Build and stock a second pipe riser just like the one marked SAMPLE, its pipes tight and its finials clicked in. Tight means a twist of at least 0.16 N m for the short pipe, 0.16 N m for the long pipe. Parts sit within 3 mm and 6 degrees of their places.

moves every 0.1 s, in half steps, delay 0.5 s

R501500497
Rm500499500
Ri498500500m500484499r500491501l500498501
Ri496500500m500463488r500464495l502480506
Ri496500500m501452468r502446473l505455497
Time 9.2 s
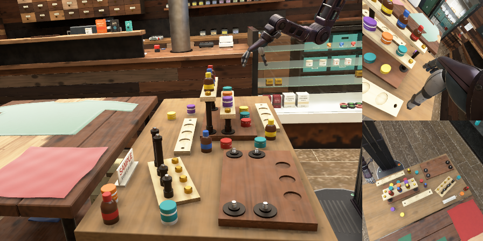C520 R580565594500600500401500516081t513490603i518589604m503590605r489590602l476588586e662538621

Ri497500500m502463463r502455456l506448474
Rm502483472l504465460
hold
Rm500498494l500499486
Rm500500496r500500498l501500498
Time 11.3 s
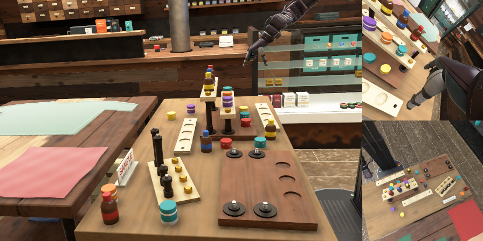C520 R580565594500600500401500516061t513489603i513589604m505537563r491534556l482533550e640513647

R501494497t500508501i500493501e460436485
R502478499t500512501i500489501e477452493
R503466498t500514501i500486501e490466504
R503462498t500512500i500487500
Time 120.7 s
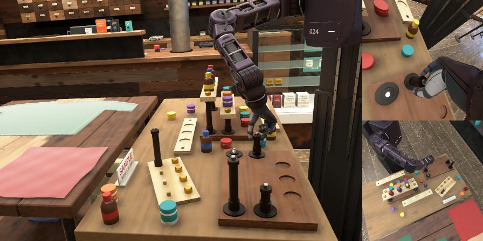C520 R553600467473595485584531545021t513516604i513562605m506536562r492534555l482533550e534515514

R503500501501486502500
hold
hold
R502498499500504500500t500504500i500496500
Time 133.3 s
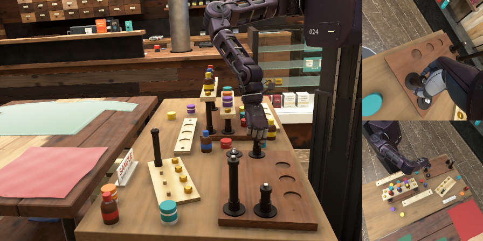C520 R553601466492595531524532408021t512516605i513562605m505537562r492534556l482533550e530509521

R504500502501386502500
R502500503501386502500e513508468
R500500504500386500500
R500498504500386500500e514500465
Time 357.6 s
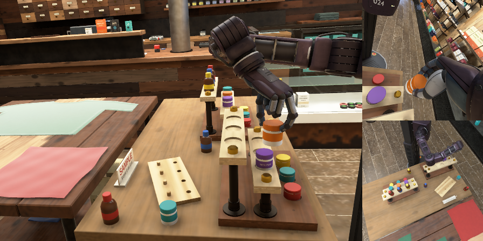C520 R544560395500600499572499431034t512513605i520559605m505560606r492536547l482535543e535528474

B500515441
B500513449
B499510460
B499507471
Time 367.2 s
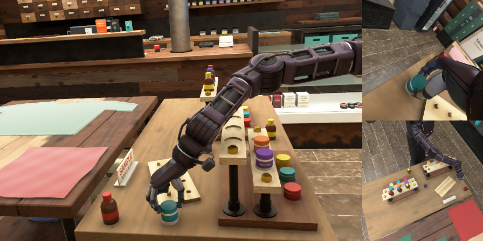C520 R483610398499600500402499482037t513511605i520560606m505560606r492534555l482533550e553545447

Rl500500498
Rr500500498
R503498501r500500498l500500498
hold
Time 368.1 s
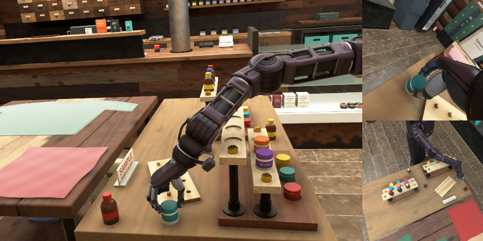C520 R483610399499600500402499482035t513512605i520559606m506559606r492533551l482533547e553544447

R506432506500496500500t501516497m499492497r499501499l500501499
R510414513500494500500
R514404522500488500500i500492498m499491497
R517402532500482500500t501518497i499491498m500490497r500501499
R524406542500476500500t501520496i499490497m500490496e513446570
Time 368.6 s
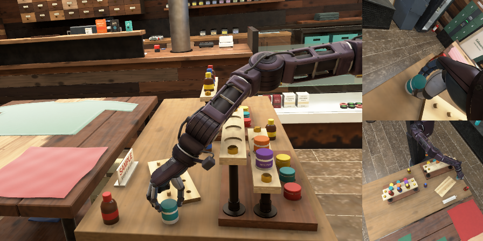C520 R483609399499600500402499482035t513512605i520559606m506559606r492533549l482534544e553543448

R529416550502472499500r500501499e520450574
R534424554502470499500r500501500
R536432555500468500500i499491498
R541440555500464500500
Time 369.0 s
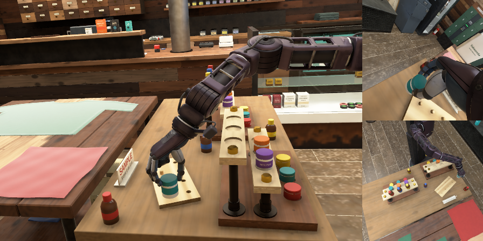C520 R485594402499600500402499478034t513512605i520559606m505559606r491534548l482535543e553533455

R544446555500462500500
R547452553502462499500
R549458552502462499500
R552462550501462497500
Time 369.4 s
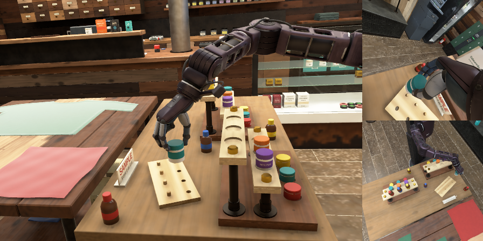C520 R491574413499600500409499458034t513512605i520558605m505559605r492535547l482535543e557523471

R556464548499462498500
R558468544500460500500e536502551
R560472543502460499500
R562476539502460499500
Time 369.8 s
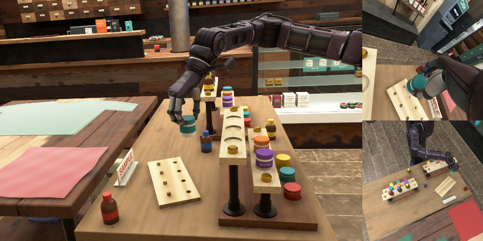C520 R499564425498600500423499436034t513512604i520558605m505559605r492536547l482535543e564521486

R567480536500460500500
R569484532500460500500
R570490530501460497500
R573498527501458497500
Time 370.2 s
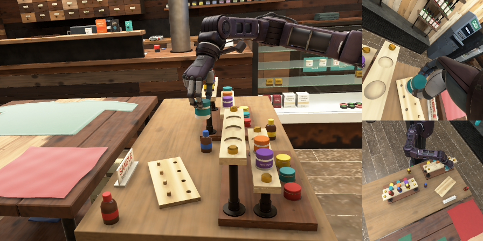C520 R510557435498600500444499417034t513512604i520558605m505559605r492536547l482535543e571522498

R576508524501458497500
R576520521502460499500e534514528
R574536517500462500500e537518529
R568554512500466500500
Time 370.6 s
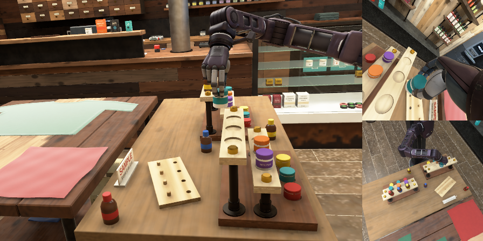C520 R524553443498600500469499405034t513512604i520558605m505559605r492536547l482535543e578524506

R556576507501472497500
R543584504501480497500
R526582500499488498500
R514572500500494500500
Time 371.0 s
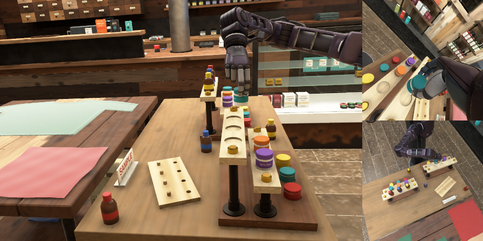C520 R539556448498600500498500400034t513512604i520558605m505559605r492536547l482535543e585527513

R507562500
R503540498
R502518499t500517497i499492498m500491497r500501499
R502504499500498500500t500515498i499493499m500492498
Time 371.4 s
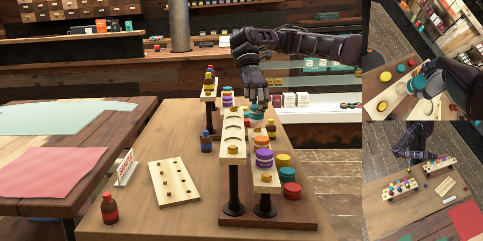C520 R550571450498600499515499401034t513512604i520558605m505559605r492536547l482535543e591533518

Rm500493498
R501498497
hold
hold
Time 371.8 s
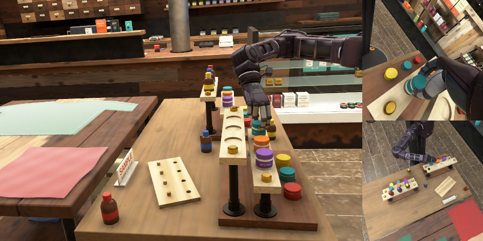C520 R551582450499600499517499401034t513512604i520558605m505559605r492536547l482535543e592536518

R501498497
hold
hold
hold
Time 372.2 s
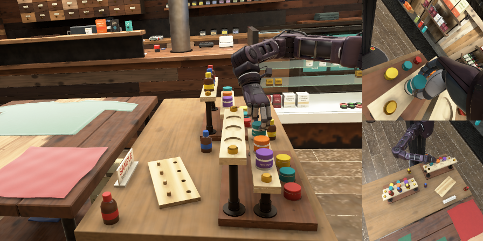C520 R551582450499600499518499402034t512512605i520558606m505559605r492536547l482535543e592537518

R501500497
R500504496501502497500
R500506496
R501506497502500499500
R501506497
R501508497
R501508497
R502508499
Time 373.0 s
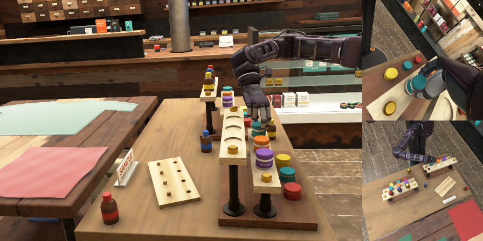C520 R551583450500600499517499401034t512512605i520558606m505559605r492536547l482535543e591537518

hold
hold
Rt502515498i499493498
hold
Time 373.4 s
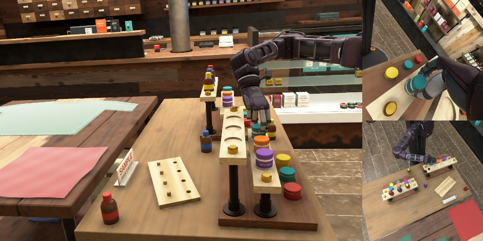C520 R550584449500600500518500402034t512512605i520558606m505559605r492536547l482535543e591537518

hold
R501502497t501508499i499497499m500496499
Rt499500500i500500501m500500501
Rt499498500i500502500m500502500
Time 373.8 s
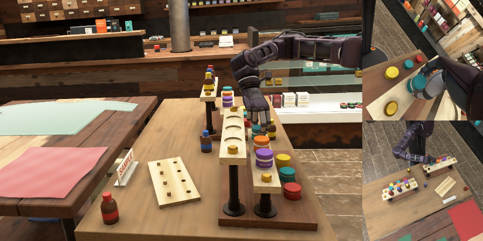C520 R551585449500600500518500402034t512512605i520558606m505559605r492536547l482535543e591537518

R502496499t500496500i500504500m500505500
R502476499t500491500i500515499m500513499r500500501l500500501
R499452498500502500500t500487499i500518499m500516499r500497503l500500503
R492428498500504500500t500493500i500514500r500499504l500499503e498476497
R481414500500510500500t500499500i500506500m500506500r500498506l501498505e494468494
R465416505500518500500
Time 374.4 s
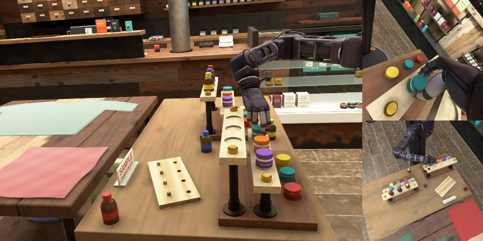C520 R551585449500600500518500402037t512510605i520559606m505560606r492536547l482535543e591537518

R451430509500528500500r500499504l500499502
R443448514500534500500i500499500l500500501
R441466518500536500500r500500502l500500501
R443482521501538502500
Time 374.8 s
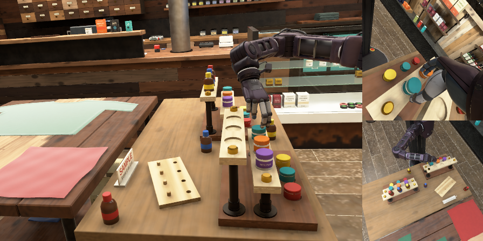C520 R550579450500600500517500401061t512500604i520574605m505573605r492535549l482535545e591535518

R445490525501540502500
R448498530501540502500l500500501
R453504534500538500500
R459510537500538500500
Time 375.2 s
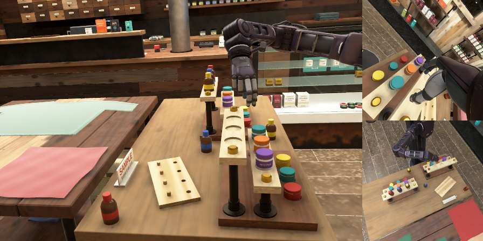C520 R540562452500600499498499400063t512501605i520577606m505577605r492533554l482533549e588530516

R463514539501538502500
R467516542501538502500
R470520547500538500500
R475526551500538500500
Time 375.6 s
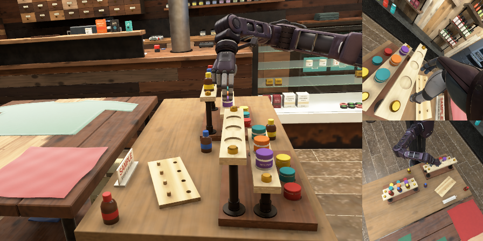C520 R529559457500600500471500404063t512501605i520577606m505577605r492534555l482533550e587529515

R479532553501538502500
R484540554501536502500
R489548554501534502500
R493558554502532499500
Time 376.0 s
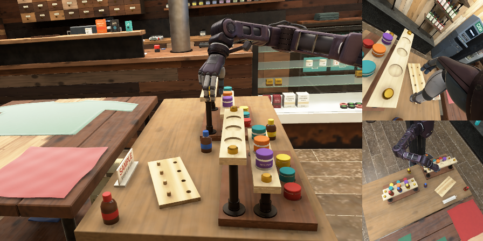C520 R520562466500600500446500416063t512501605i520577606m505577605r492534556l482533550e589530516

R494568551502530499500
R497580544500526500500
R499588536501520502500
R500586523501514502500e502512503
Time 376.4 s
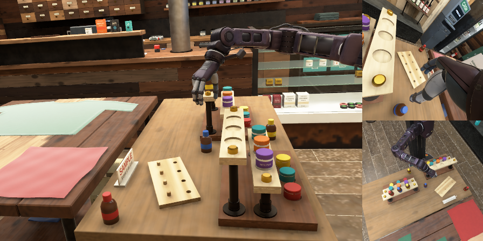C520 R515568475500600500427500431063t512501605i520577606m505577605r492534556l482533550e592533519

R501578513e497510499
R501564506500504500500e492508498
R501548502
R502524499
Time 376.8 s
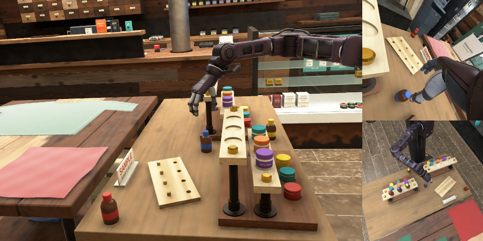C520 R513583488500600500413500451063t512501605i520577606m505577605r492534556l482533550e596537521

hold
R501500497501500502500
hold
hold
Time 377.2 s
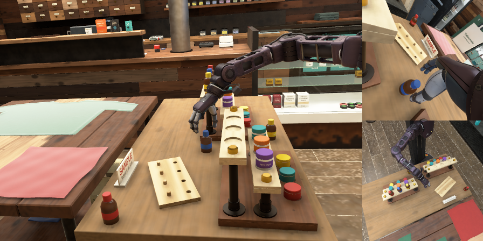C520 R513600492500600500410500457063t512501605i520577606m505577605r492534556l482533550e596539520

R502516496t501504500i500496500m500495500
R504530495
R503534498t500504500i500496500m500495500
R502526499t500504500i500496500m500495500
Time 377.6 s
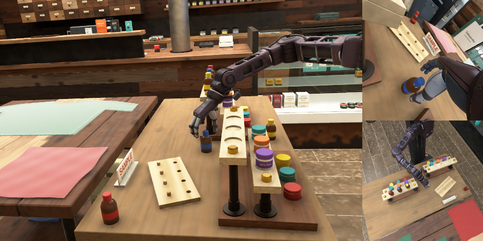C520 R513603492500600500409500458063t512501605i520577606m505577605r492534556l482533550e595540520

R502514499t500504500i500496500m500495500
Rt500504500i500496500m500495500
Rt500504500i500495500m500495500
Rt500504500i500495500m500495500
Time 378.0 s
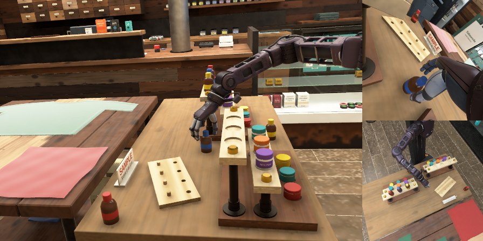C520 R513606491500600500409500458057t513504605i520574606m505573605r492534556l482533550e594540520

Rt500504500i500495500m500495500
Rt500504500i500495500m500495500
Rt500504500i500494500m500495500
Rt500501500i500494500m500499500
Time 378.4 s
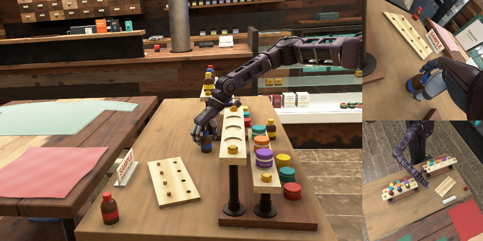C520 R513610492500600500409500458048t513508605i520569606m505568605r492534556l482533550e593541519

Rt500499500i500494500
Rt500505499i499498499m500497499
Rt501513498i499496499m500494498r500500498l500500498
Rt501516498i499496499m500493498l501500498
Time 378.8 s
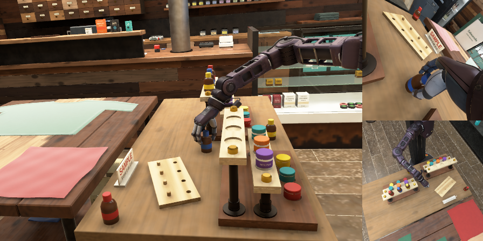C520 R513610492500600500409500458038t513512605i520563606m505562606r492534556l482533550e593541519

Ri499494499r500500497
R501486497i499493499m500492498l501500498
R500462496i499493498r500500498
R498436489500498500500t501514497r500500498l500500498
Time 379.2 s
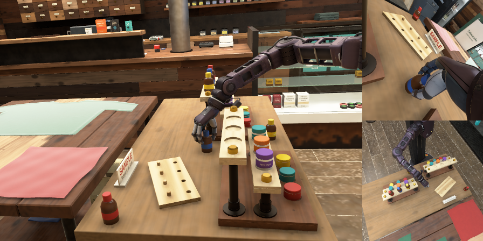C520 R513610492500600500409500458037t513511605i520559606m505561606r492534556l482533550e594541519

R496414482
R491404470500496500500t501517496i499492498m500492497r500500498l500500498
R485400457500492500500t501519496m500491497r500500498
R482406441502488499500i499491498m500490497r500500498l500500498e472470482
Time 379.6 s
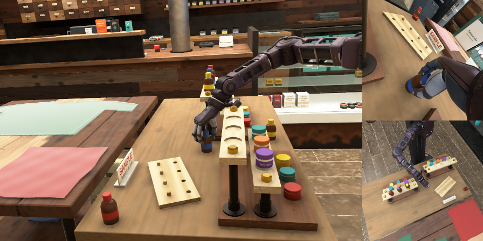C520 R514610492500600500409500458034t513514605i520560606m505561605r492534553l483533548e594541519

R481412427502486499500r500501498
R485418415500484500500l500501498
R493430408500482500500
R503438402501482502500
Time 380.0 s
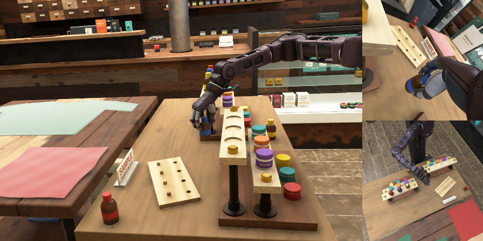C520 R513596489499600500410500457034t513513604i520559605m505560605r492533551l482533546e595538520

R514444397500480500500t500519496r499501499l500501499
R529448399500478500500e475472475
R543456403500478500500e483472480
R556462409500480500500e489476486
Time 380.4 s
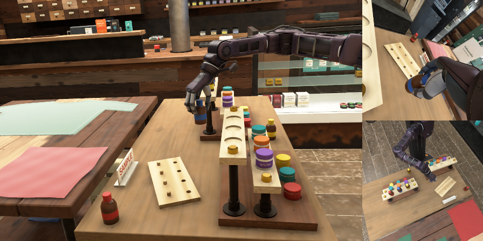C520 R508575474500600501415500448033t513514604i520559605m505560605r492534549l482533544e588532516

R566470417500480500500e495482491
R566488431500482500500
R557510448500486500500
R540526466500492500500
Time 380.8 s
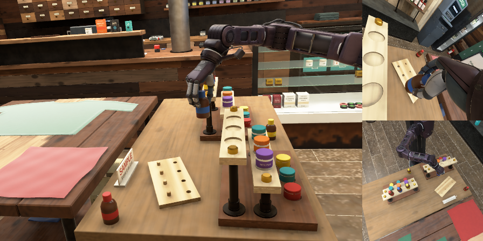C520 R511563454499600501423500436033t512514604i520559605m505560605r491535548l482535543e581527510

R522534482
R507530493
R503516498
hold
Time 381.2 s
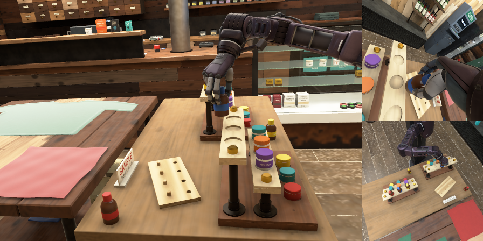C520 R523558437499600501433500426033t512514604i520559605m505560605r491535547l482535542e579522507

hold
hold
R501500497498498501500
R501502497497498502500
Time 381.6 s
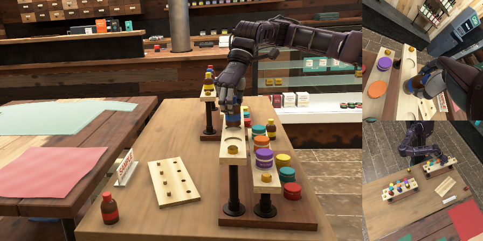C520 R529564433498600501436500423033t512514604i520559605m505560605r491535547l482535542e578524507

R502504499
R503504498
R503506498t502519496r500501499
R501506497
R501508497
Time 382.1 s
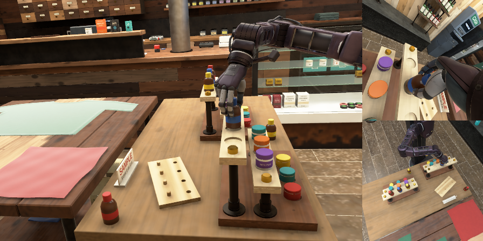C520 R529565433498600501436500423033t512514604i520559605m505560605r491535547l482535542e579525507

R502506499
R503504498
hold
hold
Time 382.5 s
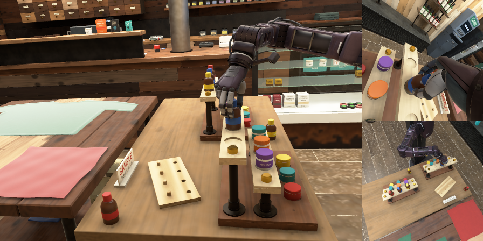C520 R529566433498600500436498423033t512514604i520559605m505560605r491535547l482535542e579526508

hold
hold
R502500499
hold
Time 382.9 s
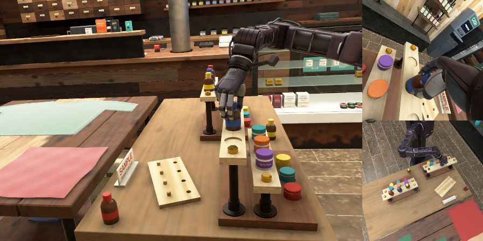C520 R529567433498600500436498423033t513514604i520559605m505560605r491536547l482535542e579526508

hold
R503502498t501510499i500496499m500495498
Rt500499500i500499500m500499500
Rt500498500i500502500m500502500
R502496499t500496500i500504500m500504500
R502476499t500491500i500513500m500513500r500500501l500500501
R501454497t500487500i500516500m500517500r500498505l500499502
R501436497t500492500m500512500r500499504l501498505
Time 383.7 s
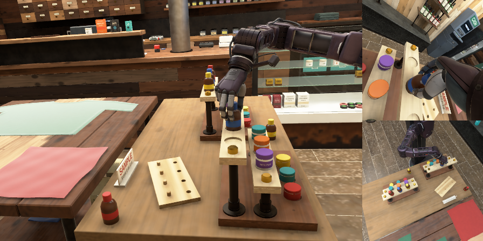C520 R529567433498600500436498423034t513514604i520559605m505561605r491536547l482535542e579526508

R501428497t500497500i500506500r500498504l500499503e503466493
R502436499r500499504e503470493
R503450498r500499504l500500501
R502472499m500499500r500501503l500500502
Rr500500502
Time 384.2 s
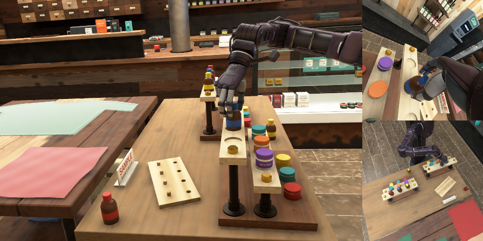C520 R529563433498600500436498423054t512505605i520571605m505572606r491535548l482535543e579525508

Rr500500501
Rl500500501
Rl501499502
B502503502
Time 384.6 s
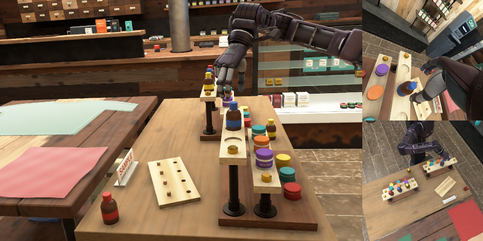C520 R529550433498600500436498423063t512502604i520577605m505577606r492533554l481534546e579519506

B508513509
B515526519
B521537529
B525545534
B528549537
